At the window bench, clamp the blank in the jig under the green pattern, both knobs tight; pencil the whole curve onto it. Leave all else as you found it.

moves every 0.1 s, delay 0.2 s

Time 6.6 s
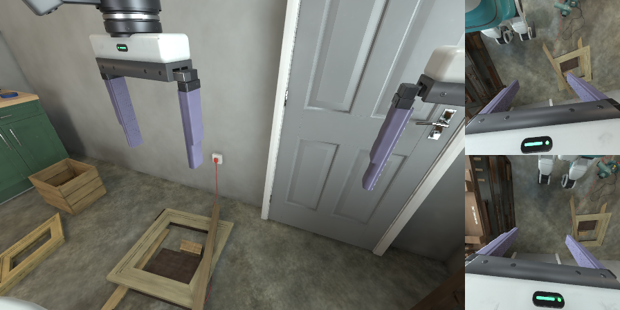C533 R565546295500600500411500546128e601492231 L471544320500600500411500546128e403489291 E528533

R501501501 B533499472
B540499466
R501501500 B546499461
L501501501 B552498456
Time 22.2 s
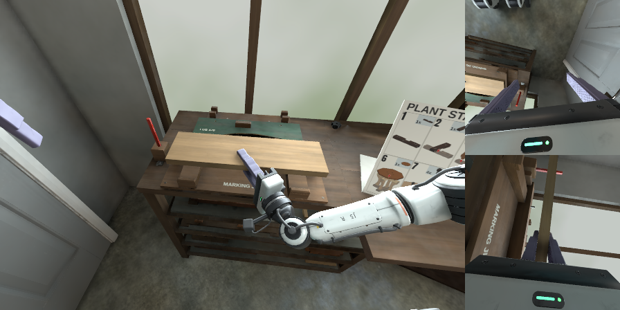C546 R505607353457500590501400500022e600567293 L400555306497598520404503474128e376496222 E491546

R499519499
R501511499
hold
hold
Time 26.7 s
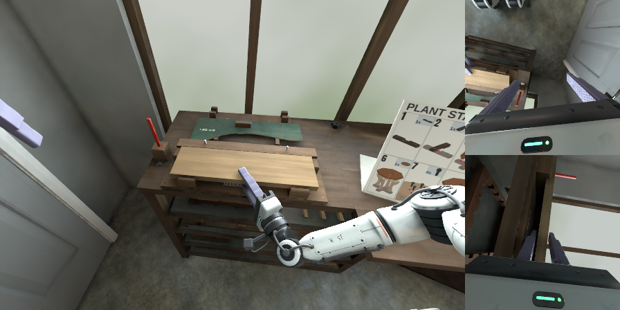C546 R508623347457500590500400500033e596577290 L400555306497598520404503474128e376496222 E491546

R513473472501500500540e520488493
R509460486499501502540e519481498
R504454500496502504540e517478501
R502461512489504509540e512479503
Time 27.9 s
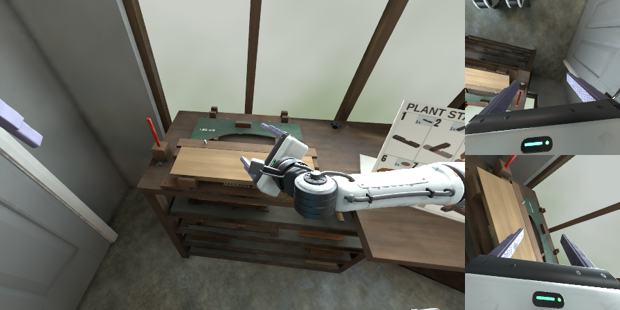C546 R515590356476544587557435549100e607556294 L400555306497598520404503474128e376496222 E491546

R500489519484513512500
R500492513489509508500
R500494509493506506500
R500497504496504503500
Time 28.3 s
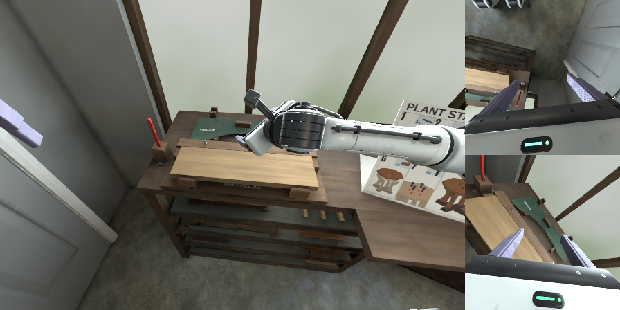C546 R515585364482559579576458549100e602552298 L400555306497598520404503474128e376496222 E491546

hold
R500500500500500500500
hold
hold
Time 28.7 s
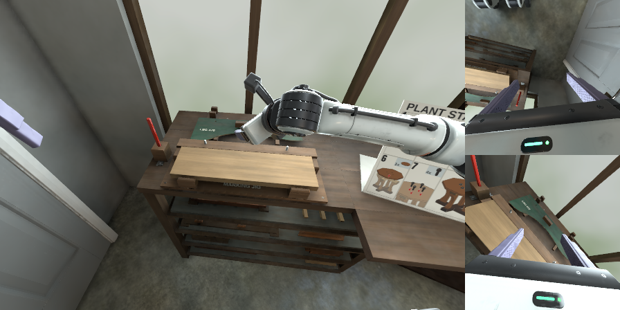C546 R515584366483563576580464547100e600550300 L400555306497598520404503474128e376496222 E491546

B507500501
B521500502
R500502502 B537500503
B547500504
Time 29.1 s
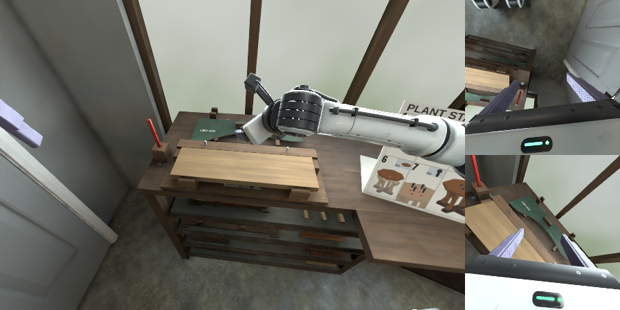C546 R515584366483562576580464548100e600551300 L400554306497598520404503474128e376496222 E491546

B549500504
B543500504
B529500503
B512500501
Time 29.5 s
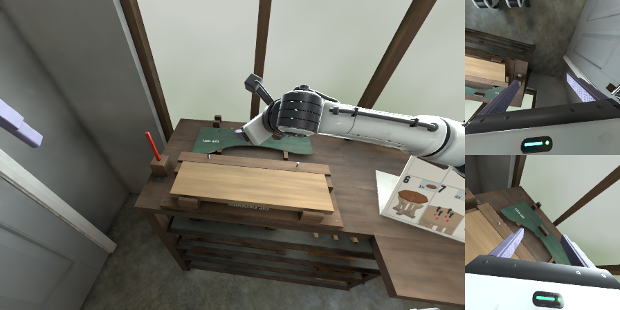C546 R515585365483563576580464548100e600550299 L400555306497598520404503474128e376496222 E491546

hold
hold
hold
hold
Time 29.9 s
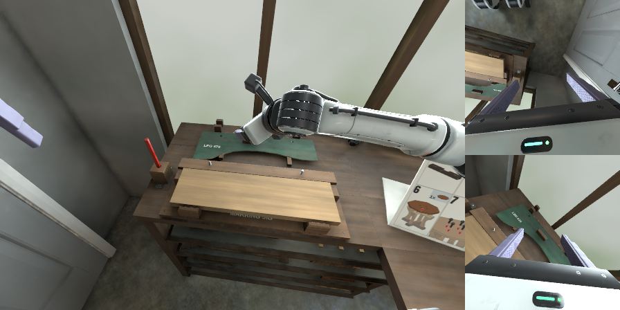C546 R515584366483563576580464548100e600551300 L400554306497598520404503474128e376496223 E491546

hold
hold
R501505504498503502500
R501511509495507504500
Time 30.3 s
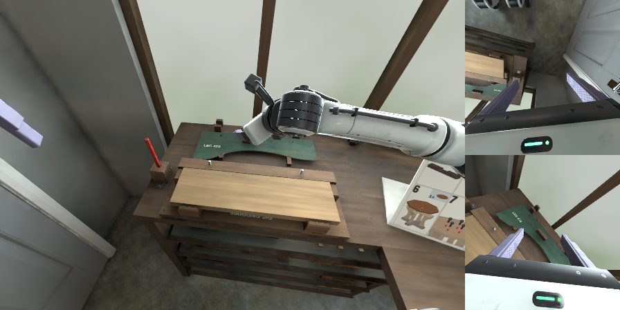C546 R515584366483563576580464548100e600550300 L400555306497598520404503474128e376496222 E491546

R502516513492511505500
R502521517490514507500
R503527522487518509500
R504531525485521510500
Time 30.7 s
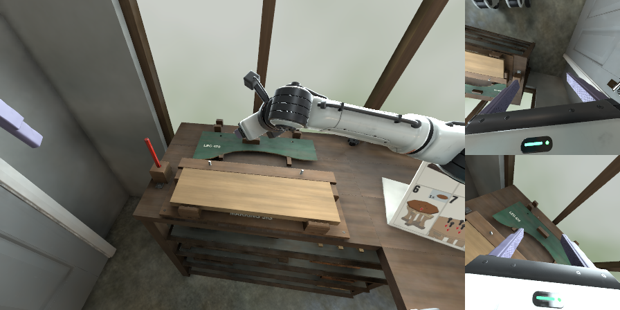C546 R516591371489570571589475538100e595553302 L400555306497598520404503474128e376496222 E491546

R504532527486523510500
R503532526487523508500
R502527522489521506500
R502521518492517505500
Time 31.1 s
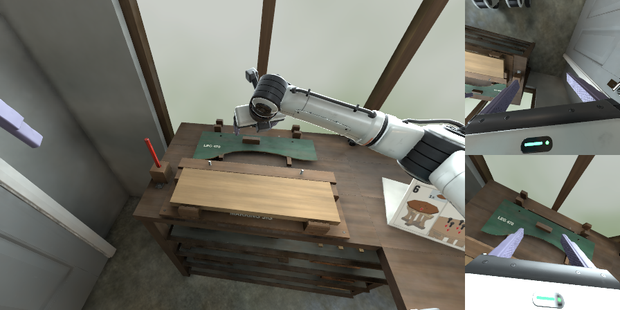C546 R517605383500583556599494509100e581557306 L400555306497598520404503474128e376496222 E491546

R501515514495512504500
R501510510497508503500
R500505505498504501500
hold
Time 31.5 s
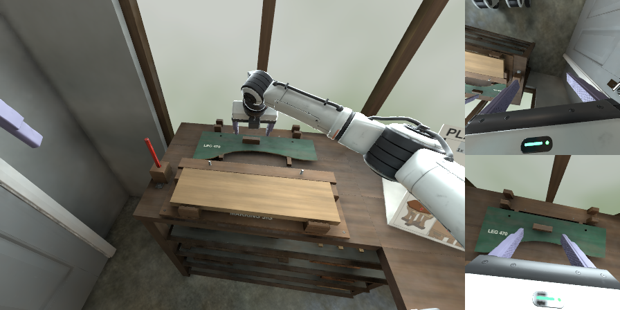C546 R518612389505588546599500489100e571557308 L400555306497598520404503474128e376496222 E491546

hold
hold
hold
hold
hold
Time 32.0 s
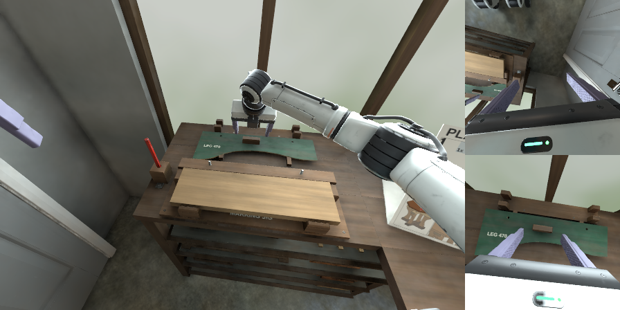C546 R518613389506589546599500488100e570557308 L400555306497598520404503474128e376496222 E491546

R500501499
hold
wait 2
R501513507
R502525514
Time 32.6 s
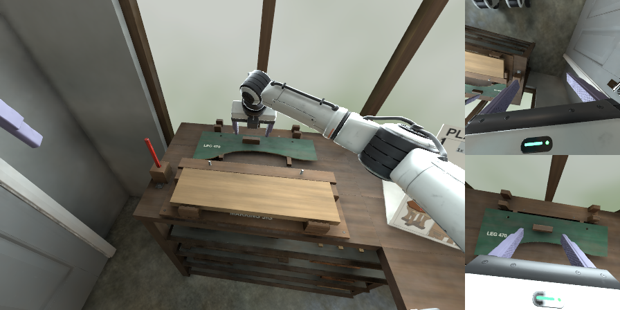C546 R518613389506589546599500488100e570557308 L400555306497598520404503474128e376496222 E491546

R502530515
R502527514501500500500
R502523512
R501518510
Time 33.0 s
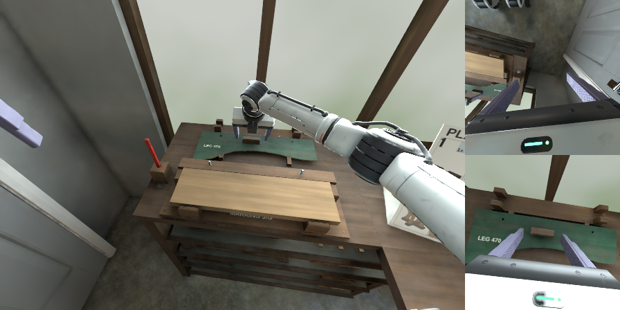C546 R519625395506589545599500488100e564561308 L400555306497598520404503474128e376496222 E491546

R501510506
R500503502
hold
R500500500500500500460
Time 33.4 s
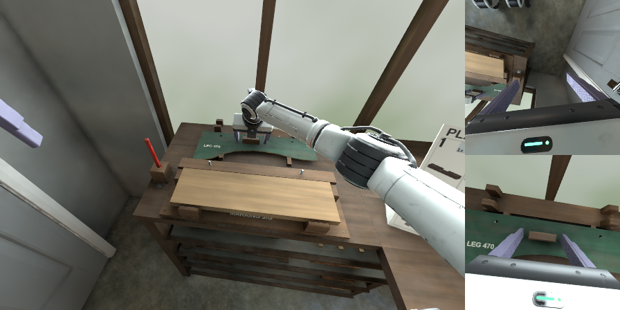C546 R519630398506589546599500488100e561562307 L400555306497598520404503474128e376496222 E491546

R500500500500500500460
R500500500500500500460
hold
R500500500500500500460
R500500500500500500460
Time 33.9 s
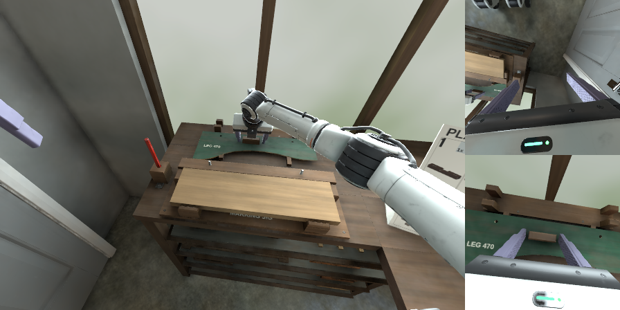C546 R519630398506589546599500488069e561562307 L400555306497598520404503474128e376496222 E491546

R500500500500500500490
R500500500500500500490
R500500500500500500490
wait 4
R500487500
R500474500
R500463499
R499460495
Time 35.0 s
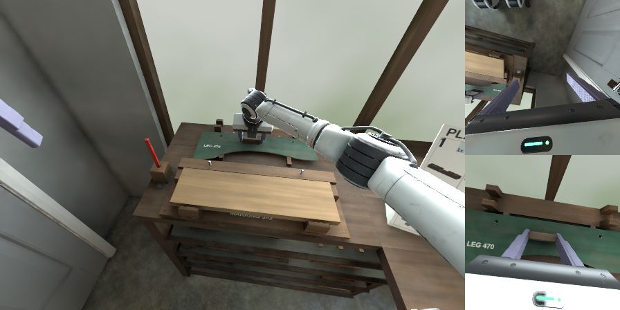C546 R519626398506589546599500488069e562560308 L400555306497598520404503474128e376496222 E491546

R498461486
R496467475
R496478463
R494489453
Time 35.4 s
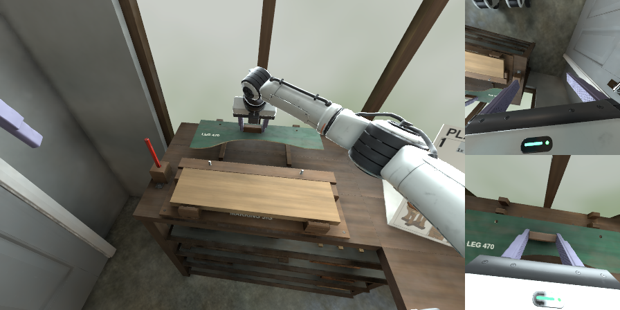C546 R519612395506588546599500488069e567556309 L400555306497598520404503474128e376496222 E491546

R494497448e522506494
R493500447e518506494
R493501447
R493501447
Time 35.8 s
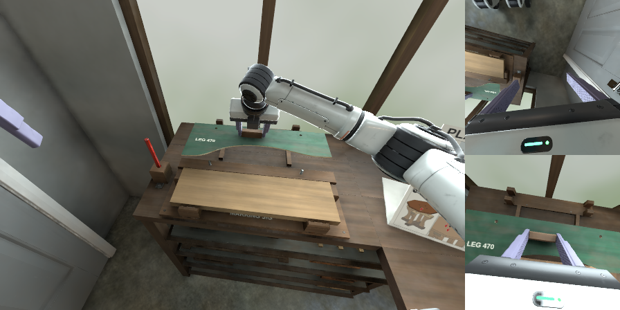C546 R517605376506588547599500488069e577557307 L400555306497598520404503474128e376496222 E491546

R493502448
R494503451
R495506461
R496510472
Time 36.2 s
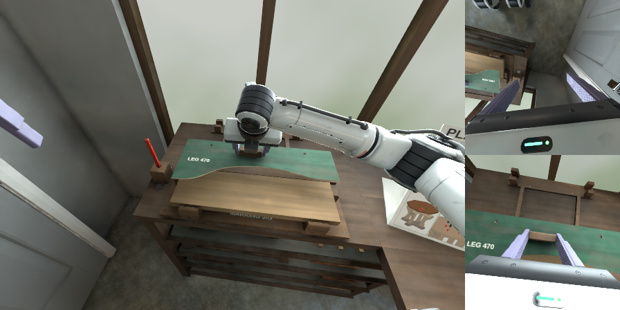C546 R514605353505588547599500488069e582561305 L400555306497598520404503474128e376496222 E491546

R497515481
R498516488
R498510494
hold
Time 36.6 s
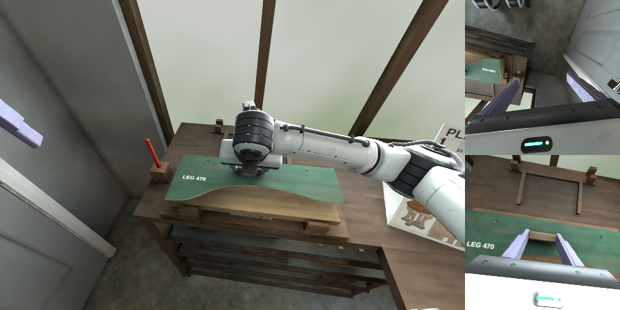C546 R512610340506588546599500488069e582566303 L400555306497598520404503474128e376496222 E491546

R500500499
hold
hold
hold
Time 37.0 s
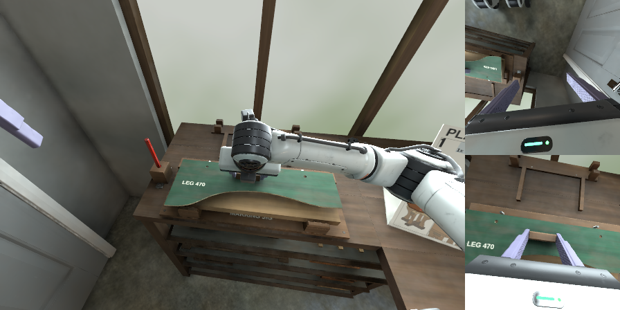C546 R512612339506589546599500488069e582566302 L400555306497598520404503474128e376496222 E491546

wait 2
R500500505
R501500511
R501500513
R501500513
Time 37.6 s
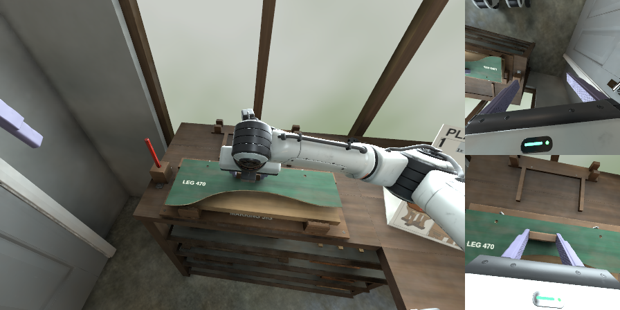C546 R512612340506589546599500488069e582566303 L400555306497598520404503474128e376496222 E491546

R502500513
R502500511
R501500507
hold
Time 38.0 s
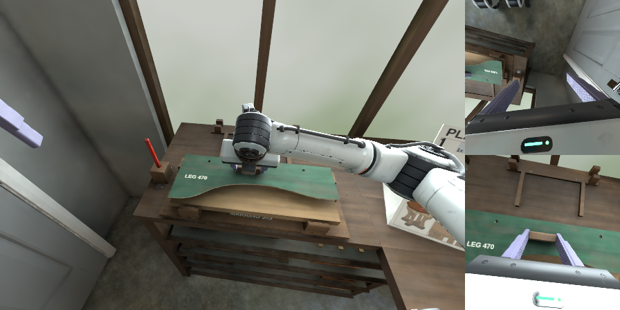C546 R513612346506589546599500488069e582565303 L400555306497598520404503474128e376496222 E491546

hold
hold
R500501499
R500503499
R500505500
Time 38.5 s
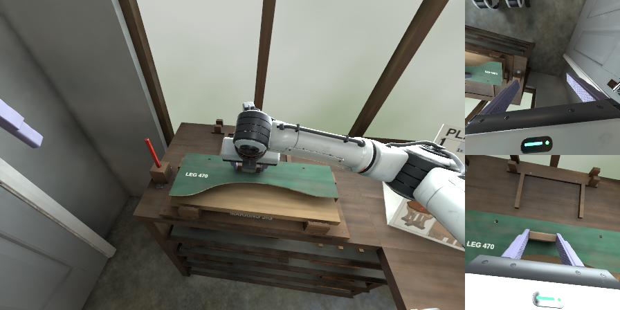C546 R513613347506589546599500488069e582565303 L400555306497598520404503474128e376496222 E491546

R500505500
R500505500
R500505500
R500505500
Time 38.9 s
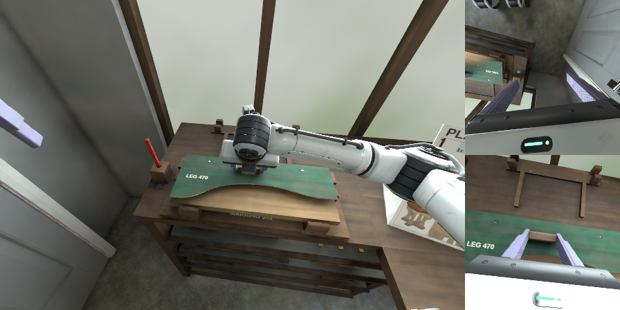C546 R513615347506589546599500488069e582566303 L400555306497598520404503474128e376496222 E491546

R500505500
R500505499
R500505499
R500503500
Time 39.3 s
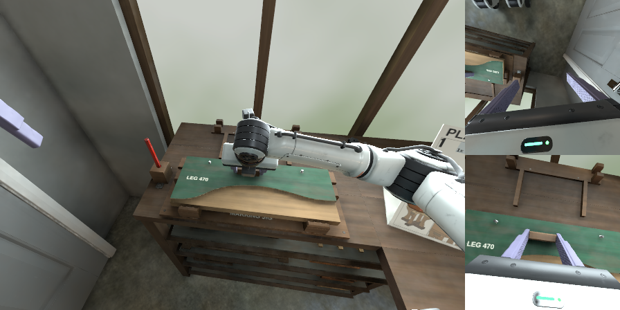C546 R513617347506589546599500488069e582567302 L400555306497598520404503474128e376496222 E491546

R500501500
hold
hold
R500501500500500500521
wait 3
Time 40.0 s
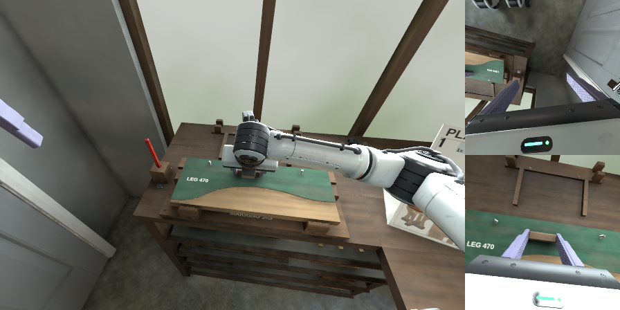C546 R513618347506588546599500488069e582567302 L400555306497598520404503474128e376496222 E491546

hold
hold
R500493499
R499481497
R503471496500501500470
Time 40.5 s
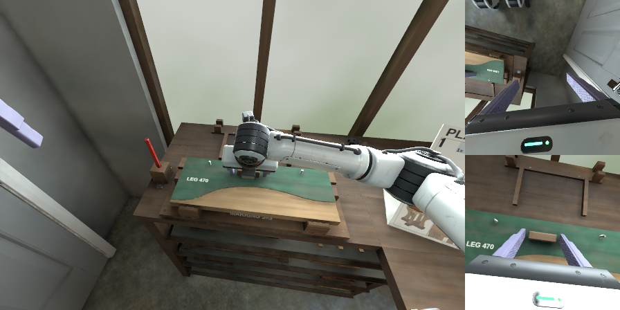C546 R513618347506589546599500488090e582567302 L400555306497598520404503474128e376496222 E491546

R511467496499502500500
R527472500499505501500
R544484505498509501500
R555493507497512501500
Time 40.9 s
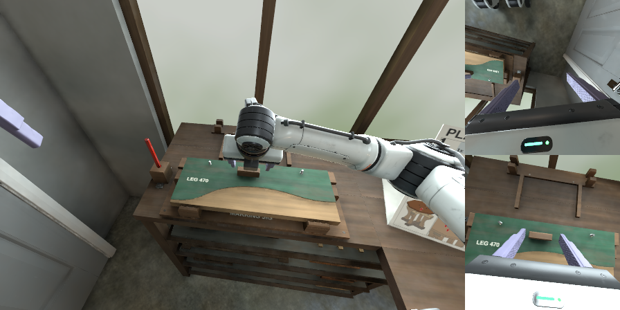C546 R516605345506589546599500486090e586562303 L400555306497598520404503474128e376496222 E491546

R559497508497512501500
R559497508498512501500
R559497509498512500500
R559497509498512500500
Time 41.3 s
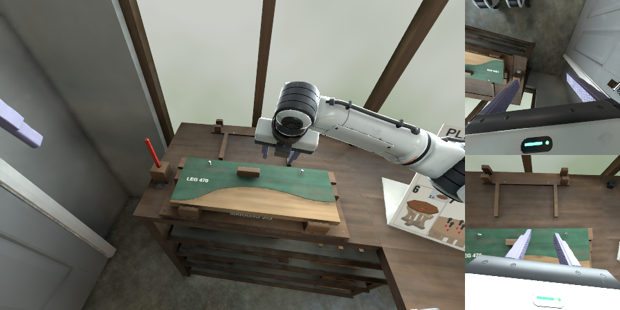C546 R540602349512590541595502469060e603558295 L400555306497598520404503474128e376496222 E491546

R559497508499512500500
R558497508499511500500
R554497508499511500500
R546498507499510500500
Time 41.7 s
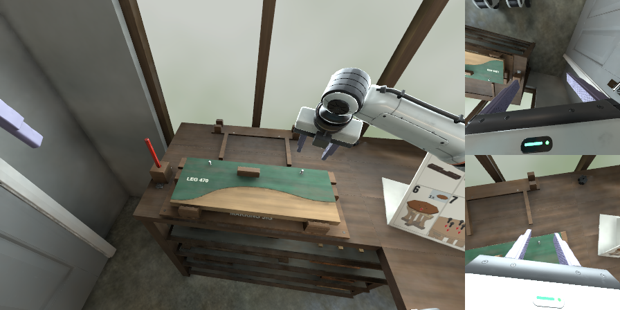C546 R563601352517591537589501455060e613555288 L400555306497598520404503474128e376496222 E491546

R535498505499507500500
R522499503500504500500
hold
hold
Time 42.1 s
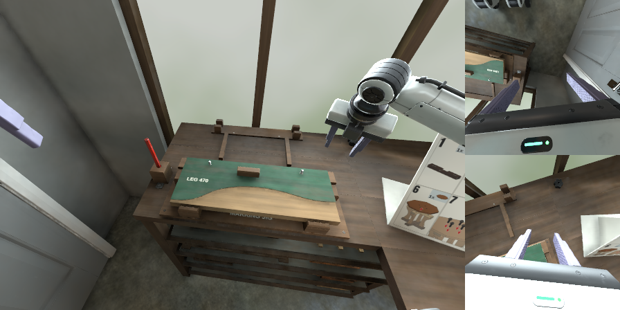C546 R584600355522592532581501442060e621552280 L400555306497598520404503474128e376496222 E491546

hold
hold
R500499500
hold
